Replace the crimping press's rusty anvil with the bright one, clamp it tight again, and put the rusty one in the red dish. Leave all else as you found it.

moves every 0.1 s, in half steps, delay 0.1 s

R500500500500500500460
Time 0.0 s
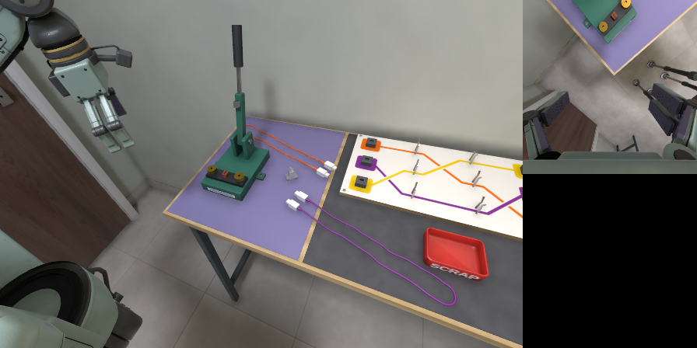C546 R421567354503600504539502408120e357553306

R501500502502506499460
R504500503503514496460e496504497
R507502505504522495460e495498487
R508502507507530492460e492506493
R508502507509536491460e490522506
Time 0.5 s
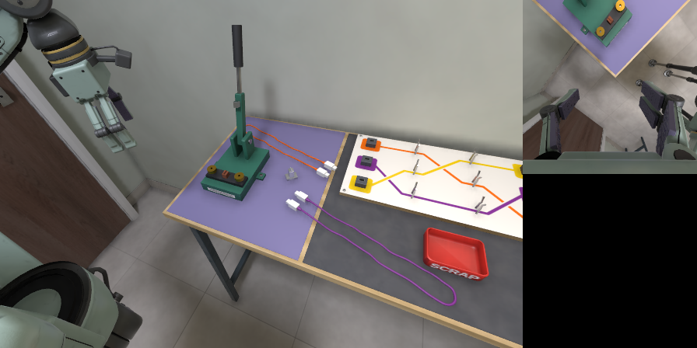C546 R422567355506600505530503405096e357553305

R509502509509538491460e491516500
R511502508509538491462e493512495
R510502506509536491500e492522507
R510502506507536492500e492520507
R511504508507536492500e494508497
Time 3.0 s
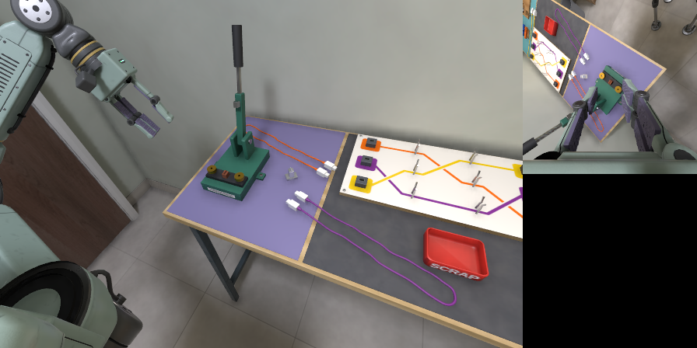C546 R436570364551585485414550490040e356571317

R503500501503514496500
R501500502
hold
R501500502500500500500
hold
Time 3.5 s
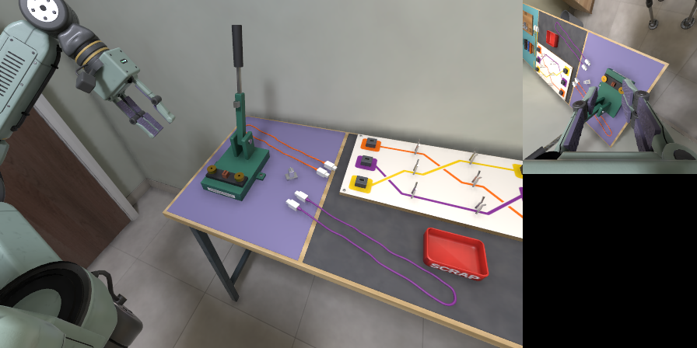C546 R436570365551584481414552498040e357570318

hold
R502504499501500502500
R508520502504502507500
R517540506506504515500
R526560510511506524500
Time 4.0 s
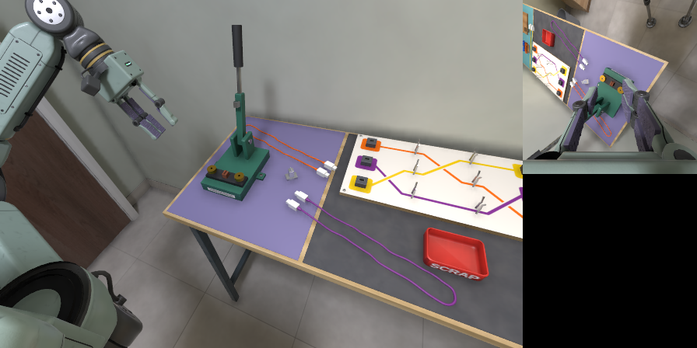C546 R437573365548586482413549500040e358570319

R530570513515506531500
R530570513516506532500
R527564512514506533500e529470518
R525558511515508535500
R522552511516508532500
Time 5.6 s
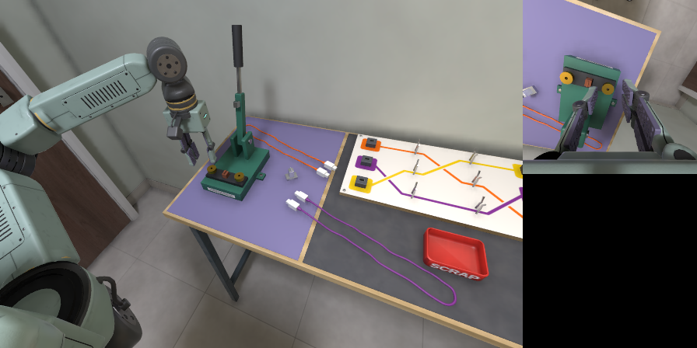C546 R450603371500600500401500515040e372561330

R505522509500522500500
R504526511500528500500
R504530511500532500500
R505530509502532499500
R503530505502530499500
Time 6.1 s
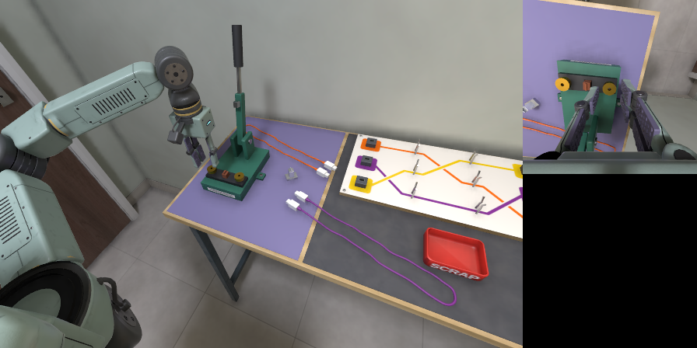C546 R451609373500600500407500536036e373566333

R502526503500524500500
R501524502500516500500
R501520502
R500512500
hold
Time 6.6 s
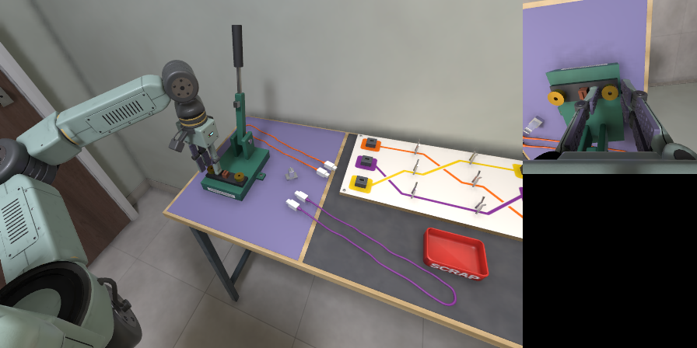C546 R452615374500600500415500553036e372571335

hold
hold
R500500500500500500464
hold
hold
hold
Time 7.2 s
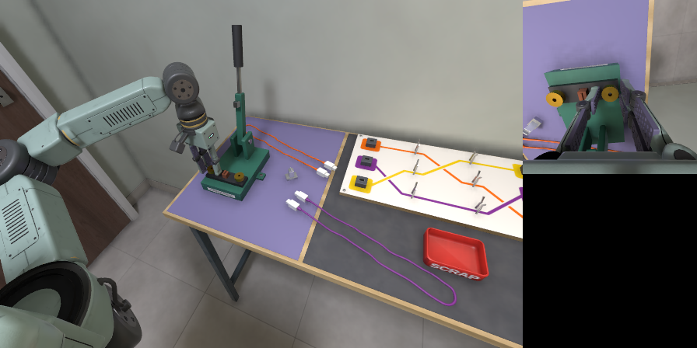C546 R452616374500600500415500552033e372572335

hold
hold
hold
hold
R500500500500476500500
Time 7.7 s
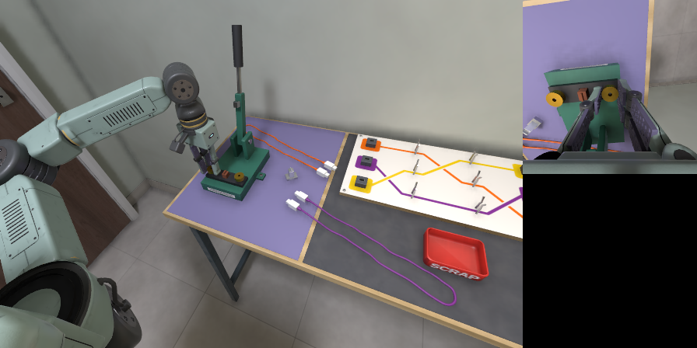C546 R452616374500600500415500552025e372572335

R500500500500432500500e500470488
R500500500500400500500
R500500500500388500500
R500500500500390500500
R499500498500388500500e500488496
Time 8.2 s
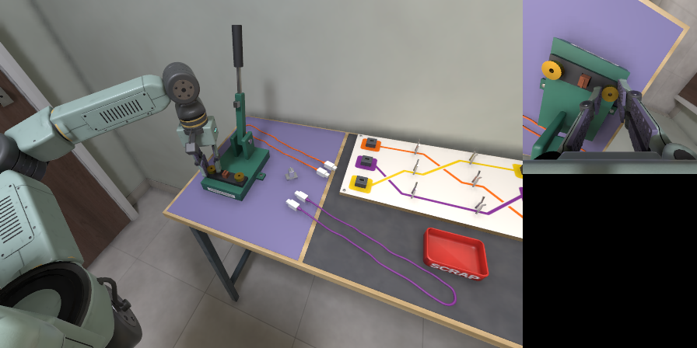C546 R452616374500600500400500491025e372565332

R499500498500388500500e499496498
R499500498500388500500e499506503
R499500498500388500500e499500498
R499500498499388498500e498508501
R499500498499388498500
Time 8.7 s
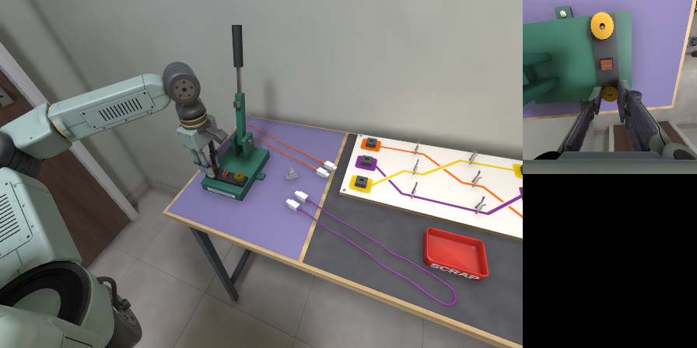C546 R452616374500600500448500414025e373562332

R499498498500386500500e498502501
R499498498500388500500e500500500
R499498498500388500500e499506503
R499498498500386500500e500500500
R499498498500388500500e499506503
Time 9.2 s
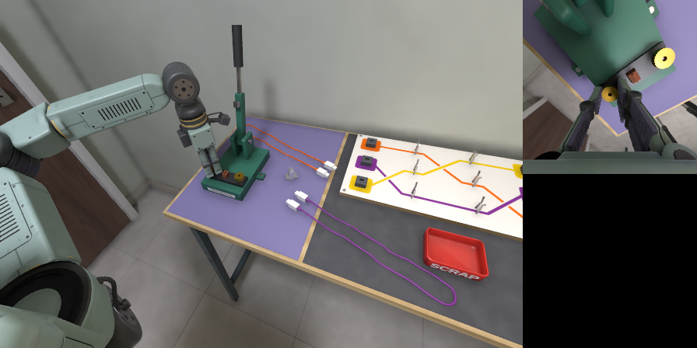C546 R452616374500600500557500418025e372563331

R499498498500388500500e500500500
R500498500500390500500e501494497
R500498500500388500500e502498499
R500498500500388500500e500502500
R500498500500386500500e501502502
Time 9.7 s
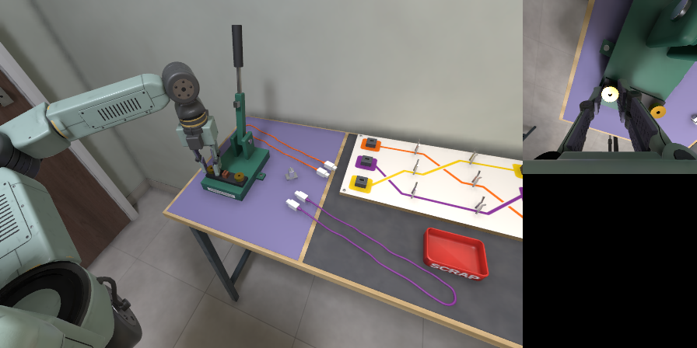C546 R452616374500600500600500496025e372562331

R500498500500390500500e501500502
R500498500500390500500e501502502
R500498500500386500500e503490496
R500498500500410500500e501494497
R500498500500458500500
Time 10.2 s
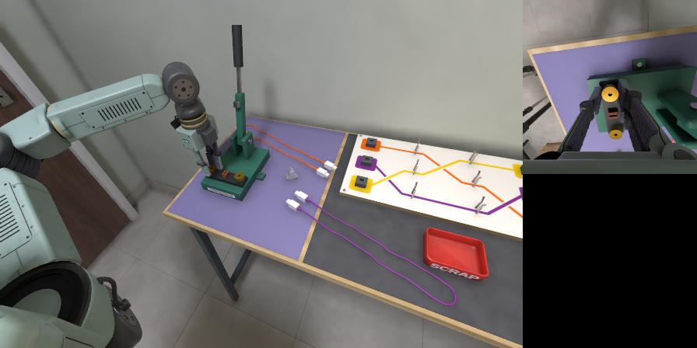C546 R452616374500600500553500584025e372562331

hold
hold
R500498500500500500500
hold
R500498500500524500510
R500498500500570500508
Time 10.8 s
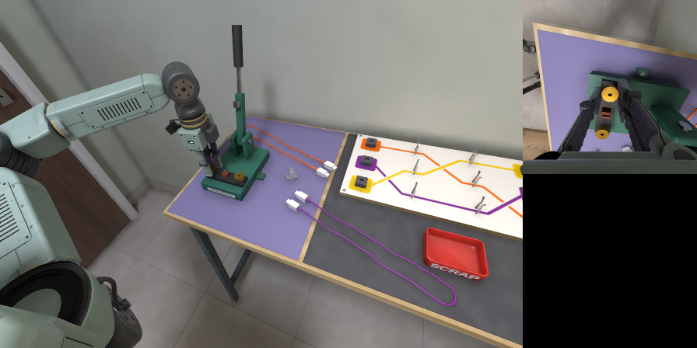C546 R452616374500600500528500596025e372562331

R500498500500602500500
R500502500500612500500
R500502500500612500500e501544518
R500502500500612500500e502528512
R500500500500610500500e501502502
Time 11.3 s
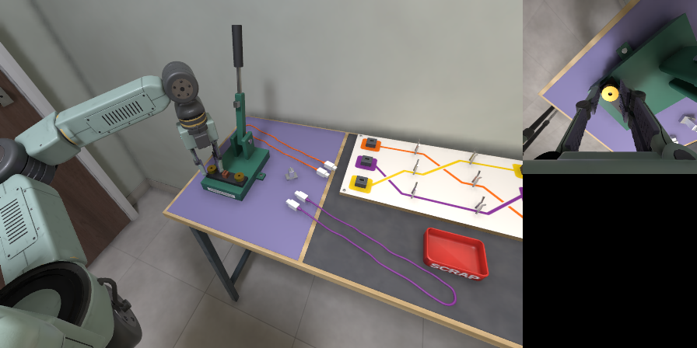C546 R452616374500600500591500543033e372571334

R499500498501610502500
R500500500501612502500e502494499
R501502502500614500500
R500498500500614500500e500500500
R500500500500616500500e499498498
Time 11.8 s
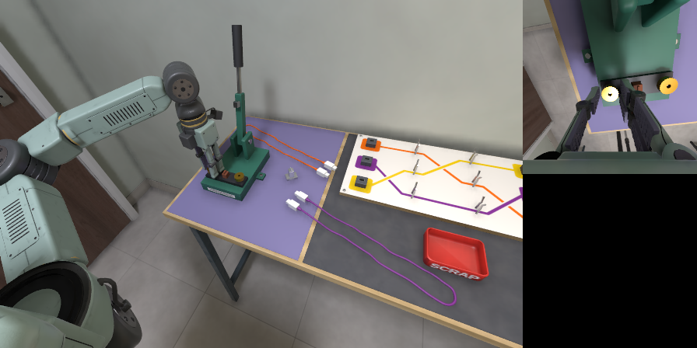C546 R452616374500600500577500436033e372572335

R500500500500614500500
R500502500500614500500e499496498
R500500500500612500500
R499498498500612500500e501492497
R500502500498614501500e503498501
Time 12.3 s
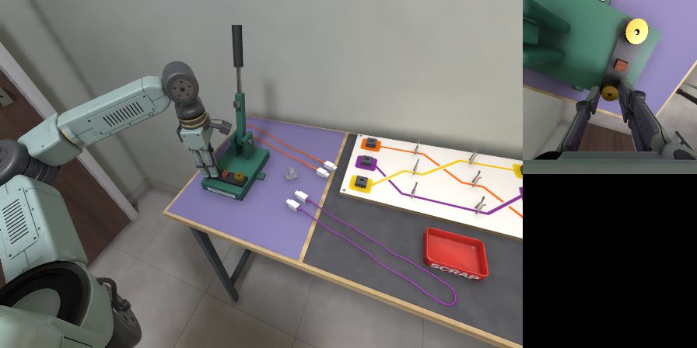C546 R452616374500600500482500402033e372572335

R500500500500612500500e502508503
R500500500500612500500e500500500
R500500500500614500500e497502499
R500500500500614500500e501492497
R500502500500614500500e503498501
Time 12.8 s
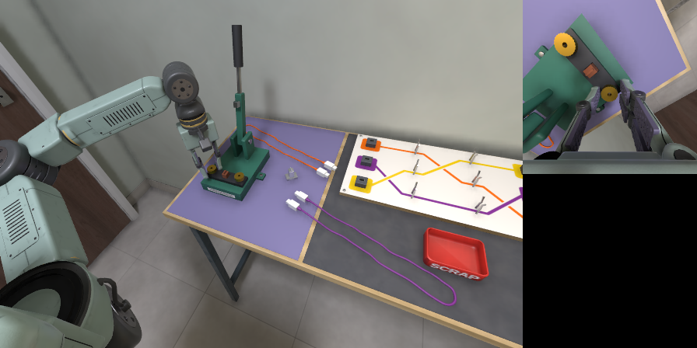C546 R452616374500600500410500456033e372572335

R500500500500614500500e500498500
R500500500500614500500e499496498
R500500500500562500467
R500500500500474500500
R500500500500410500500
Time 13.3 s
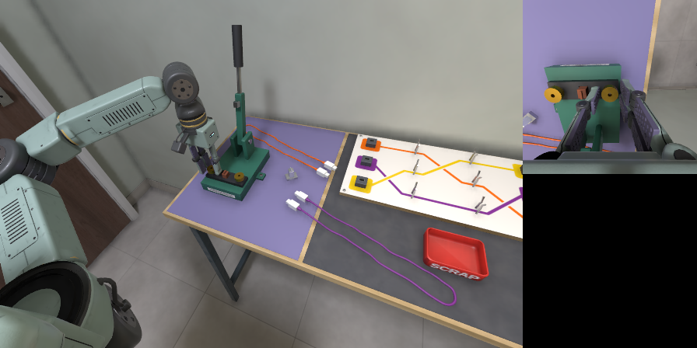C546 R452616374500600500411500545033e372571335

R500498500500392500500
R500498500500390500500e504456482
R500500500500388500500e501478490
R500500500500388500500e498494497
R498500501500388500500e499496498
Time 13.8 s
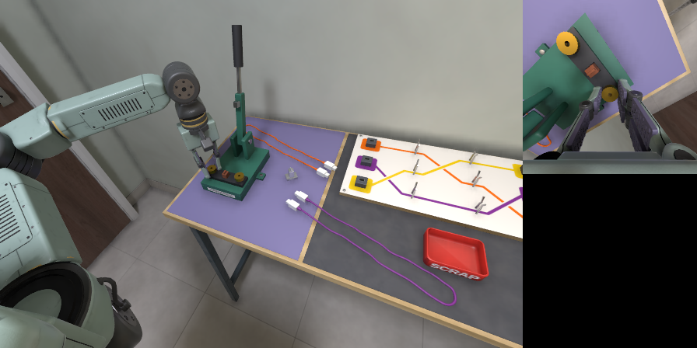C546 R452616374500600500412500453026e372563332

R498500501500386500500e499498498
R497500499500388500500e500502500
R497500499500390500500e497502499
R497500499500390500500e497502499
R499500498500386500500e497502499
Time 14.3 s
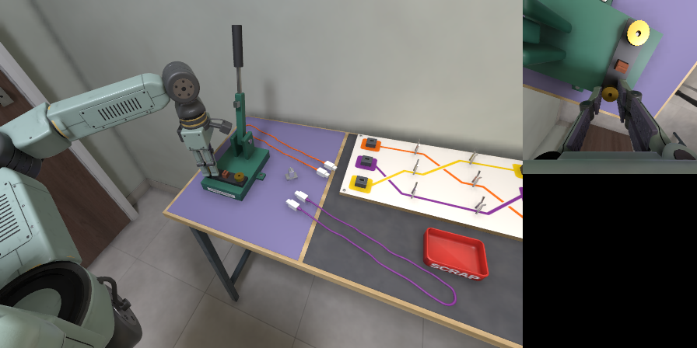C546 R452616374500600500505500400025e372563331

R499500498500386500500e500502500
R499500498500386500500e501504502
R499500498500384500500e501492497
R499500498500388500500e500498500
R499500498500390500500e502496499
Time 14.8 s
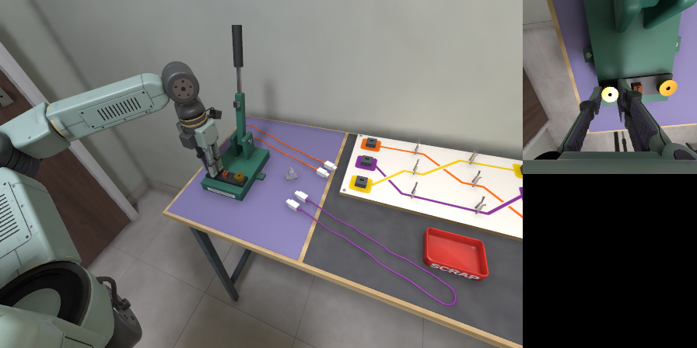C546 R452616374500600500585500447025e372562331

R499498498500386500500e501506502
R499498498500386500500e500500500
R499498498500388500500e499504503
R499498498500388500500e500498500
R500498500500390500500e502506503
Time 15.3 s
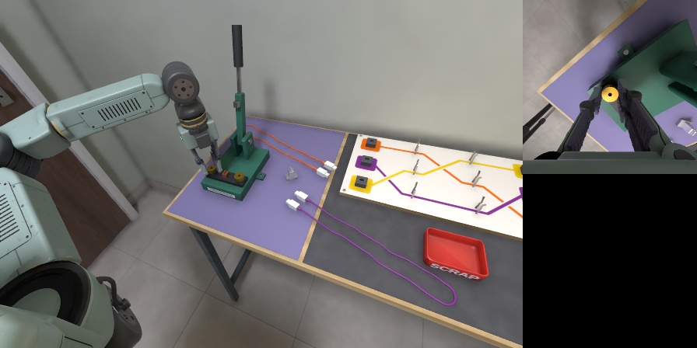C546 R452616374500600501583500555025e372563331

R500498500499386498500
R500498500499412498500e503484494
R500498500500458500500
R500498500500490500500
hold
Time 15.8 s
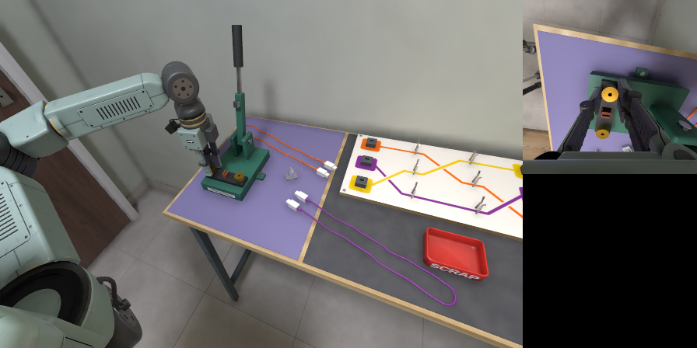C546 R452616374500600500527500596025e372561331

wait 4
R500496500
hold
hold
R500496500500546500510
R500496500500592500508
R500498500500610500500
R500502500500612500500
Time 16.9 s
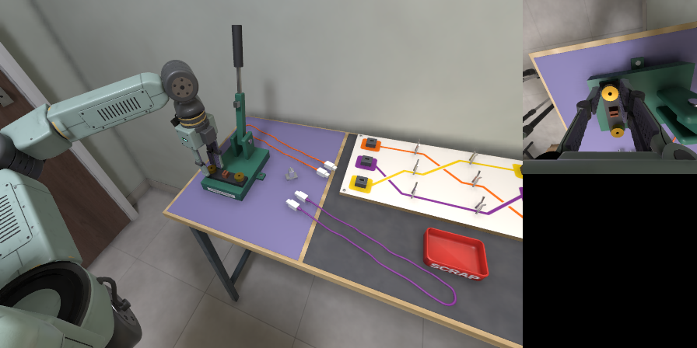C546 R451615374500600500564500576033e372564332

R500502500500614500500
R502502499501612502500
R502500499501614502500e500510504
R500500500500614500500
R498500501500610500500e498494497
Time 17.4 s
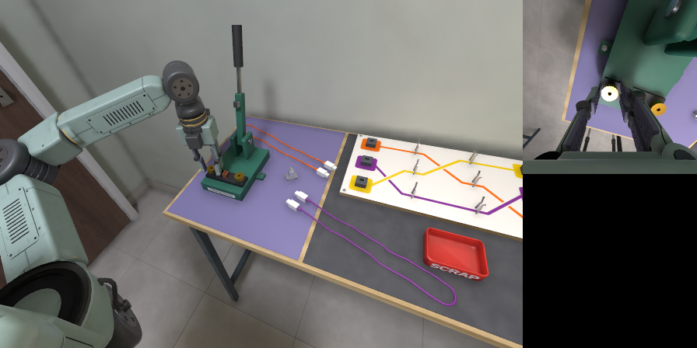C546 R452615374500600500598500482033e372572335

R500502500500614500500e499496498
R500500500500614500500e501492497
R500500500500614500500e499498498
R500500500500610500500e501504502
R500500500500612500500e500498500
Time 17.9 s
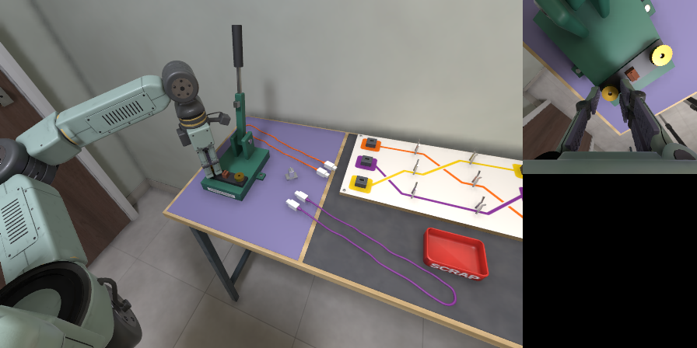C546 R452615374500600500533500406033e372571335

R500500500500612500500
R500500500500614500500e500500500
R500502500500614500500e502498499
R498500501500612500500e500500500
R500500500500612500500e499496498
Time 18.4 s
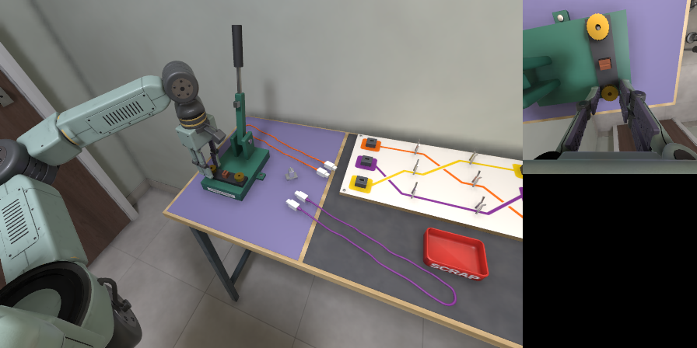C546 R452616374500600500435500424033e372572335

R500500500500614500500
R500500500501612502500e502496499
R500500500500612500500e502496499
R500500500500614500500e501492497
R500500500500600500467e499494498
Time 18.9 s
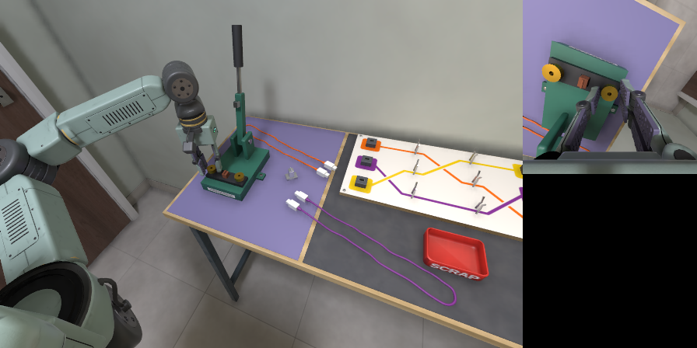C546 R452615374500600500402500518033e372571335

R500500500500518500500
R500500500500434500500
R500500500500396500500e503460485
R498500501500388500500
R498500501500386500500e501478490
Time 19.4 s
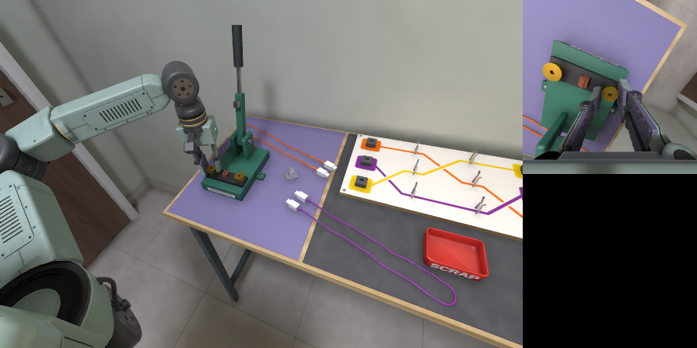C546 R452616374500600500400500504025e372566333

R498498501500386500500e503490496
R498498501500386500500e500500500
R498498501500386500500e500500500
R498498501500384500500e501492497
R498498501500388500500e502496499
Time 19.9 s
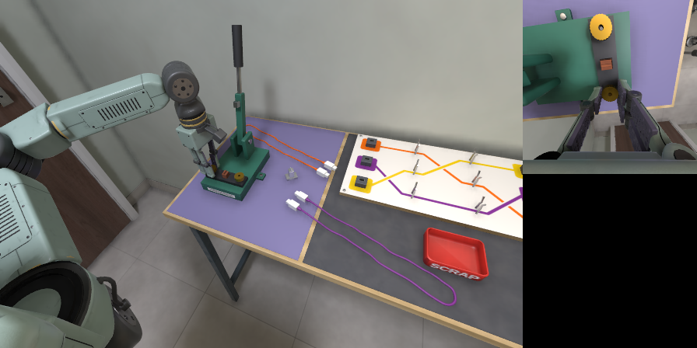C546 R452616374500600500447500415025e372563332

R497498499500388500500e502496499
R497498499500388500500e501502502
R497498499500388500500e499498498
R499498498500388500500e501504502
R499498498500388500500e503500501
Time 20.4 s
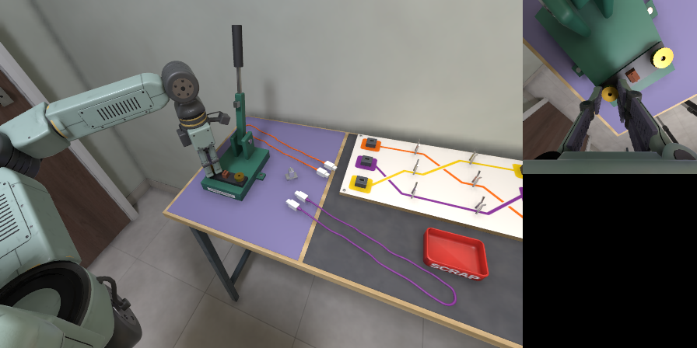C546 R452615374500600500555500417025e372562331

R499498498500388500500e501502502
R499498498500388500500e500498500
R499498498500386500500e501504502
R499498498500386500500
R500498500500388500500e500498500
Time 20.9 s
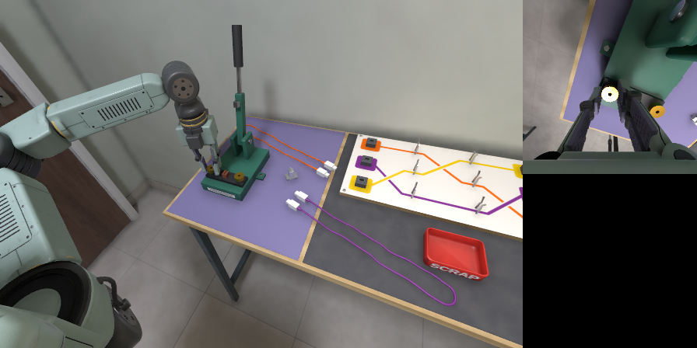C546 R452615374500600500600500506025e372563331

R500498500500388500500e500498500
R500498500499386498500e499508503
R500498500499388498500e499498498
R500498500500396500500e500508504
R500498500500436500500
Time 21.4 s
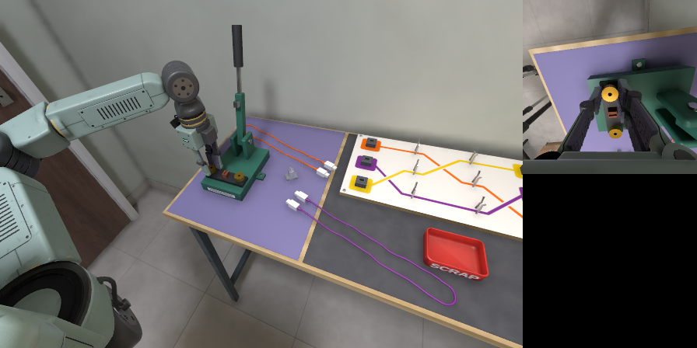C546 R452615374500600500545500589025e372562331

R500498500500476500500e497510504
hold
hold
R500498500500546500510
R500498500500592500508
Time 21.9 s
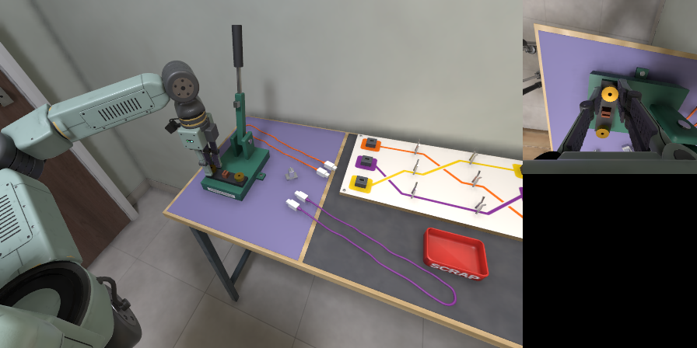C546 R452615374500600500530500595025e372564332

R500500500500612500500
R500502500500614500500
R500500500500612500500e500514504
R500500500500610500500
R500500500500610500500e500500500
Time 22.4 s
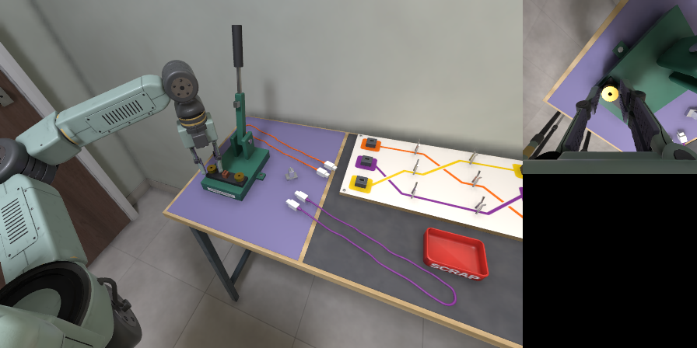C546 R452615374500600500597500524033e372571335

R500502500500614500500e499494498
R500500500500614500500e500498500
R500500500500614500500e499498498
R500500500500612500500
R500500500500612500500e500502500
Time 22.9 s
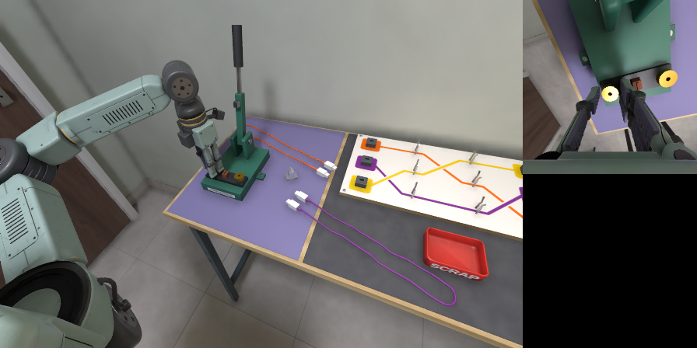C546 R452615374500600500569500427033e372571335

R500500500500612500500e500500500
R500500500500612500500e500500500
R500500500500614500500e499496498
R500500500500612500500
R500500500500612500500e499496498
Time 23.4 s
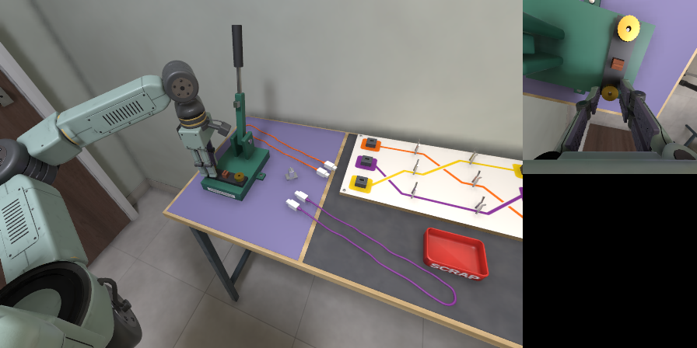C546 R451615374500600500471500404033e372571335

R500502500500612500500e499496498
R500500500500614500500e501492497
R500500500500612500500e499498498
R500500500500612500500
R500500500500614500500e500500500
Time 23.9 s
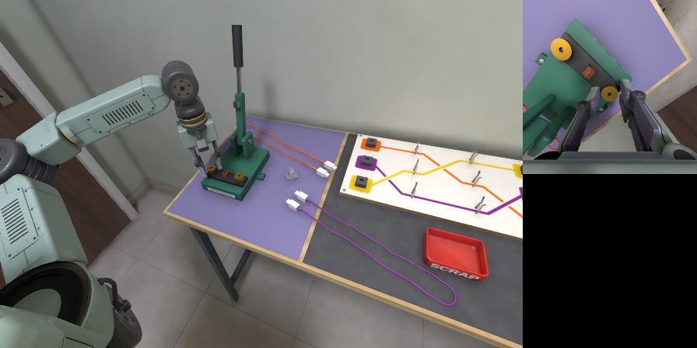C546 R452615374500600500406500466033e372571335

R500500500500614500500e500500500
R500498500500596500467
R500500500500518500500
R500500500500436500500
R500500500500394500500
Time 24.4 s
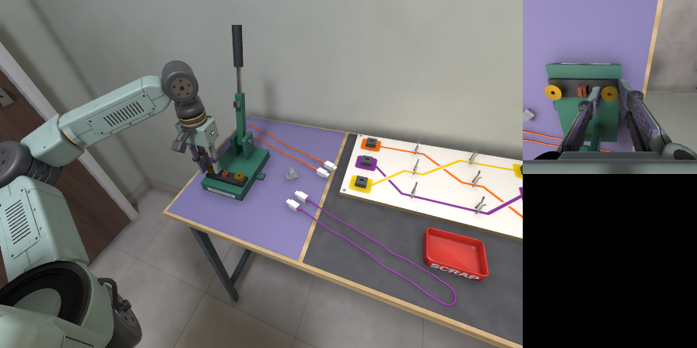C546 R452615374500600500409500541028e372573335

R498500501500386500500e502454483
R498500501500388500500
R498500501500388500500
R498500501500386500500e501484493
R498500501500384500500e503490496
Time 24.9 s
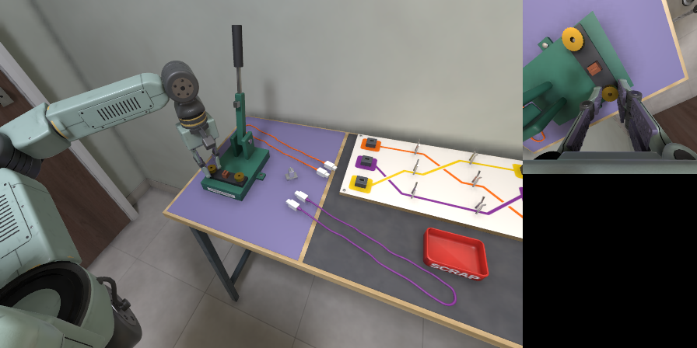C546 R452615374501600500423500437025e372563331

R498498501498386501500e501502502
R497498499500386500500e500500500
R497498499500388500500e499508503
R497498499498388501500e503498501
R497498499498386501500e501502502
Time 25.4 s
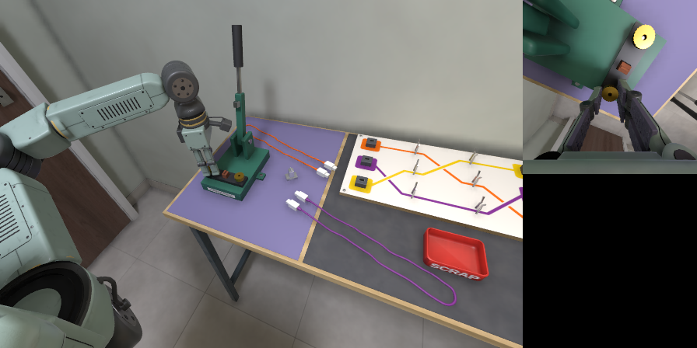C546 R452615374500600500516500401025e372563331

R497498499500386500500e502496499
R499498498500386500500e500498500
R499498498500386500500e502496499
R499498498500386500500e501502502
R499498498500388500500e500500500
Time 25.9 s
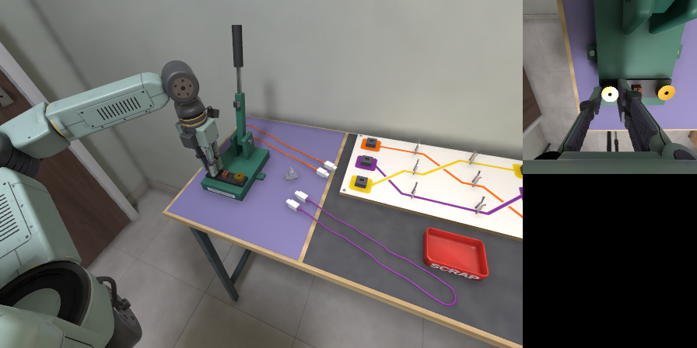C546 R452615374500600500594500465025e372562331

R499498498500388500500e500500500
R499498498500388500500e500500500
R500498500500388500500e498504501
R500498500500388500500e500500500
R500498500500388500500e500490496
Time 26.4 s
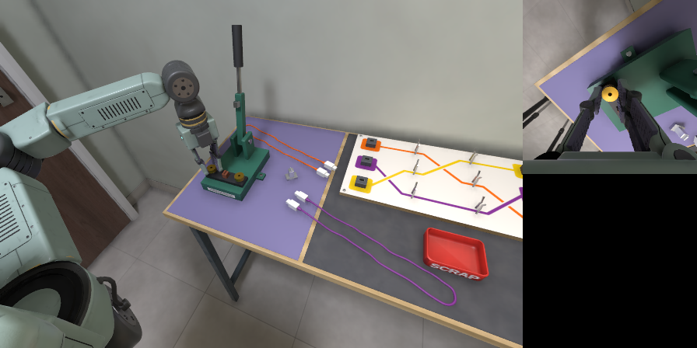C546 R452615374500600500577500563025e372563332

R500498500500394500500e500500500
R500498500500434500500
hold
hold
hold
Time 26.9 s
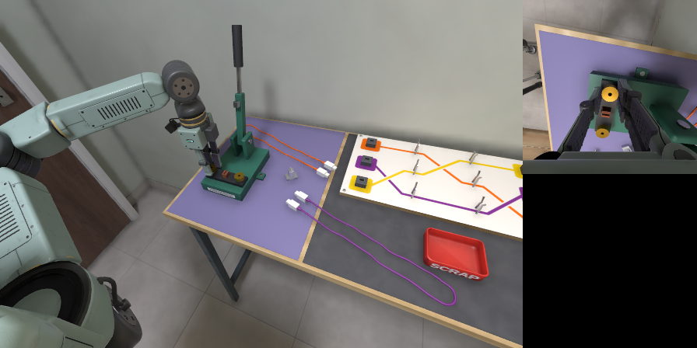C546 R452615374500600500527500596025e373562331

R500498500500546500510
R500498500500592500508
R500500500499612498500e496546518
R500500500500612500500
R500502500500614500500
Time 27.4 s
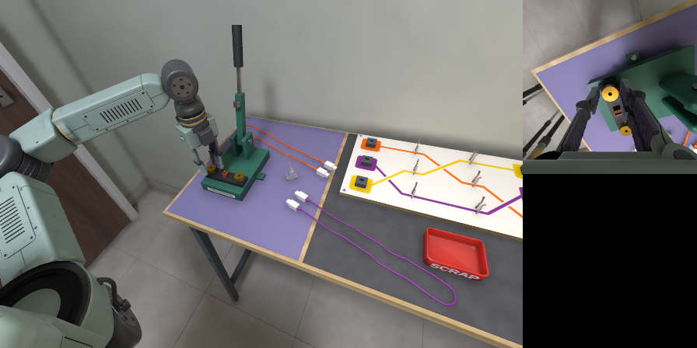C546 R451615374500600500580500560033e372568334

R500500500500610500500e501504502
R500500500500612500500
R500500500500610500500e501492497
R500502500500614500500
R500498500500612500500e499496498
